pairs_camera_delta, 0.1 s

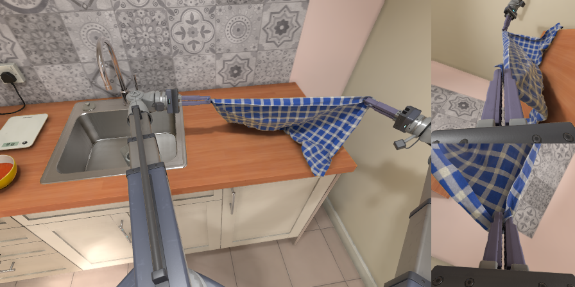R 525 -140 789, -60 -56 57, -37 -43 -82, 3. L -29 -151 800, 100 -4 6, 2 96 29, 3. Camera 1611, 0 -70 -72

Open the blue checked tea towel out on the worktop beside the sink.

R: position x=+7 y=-1 z=-22 rotation rx=-2.5 ry=-7.5 rz=+5.9 grip=-3 | L: position x=+6 y=+5 z=-29 rotation rx=-8.5 ry=+3.9 rz=-2.4 grip=+2
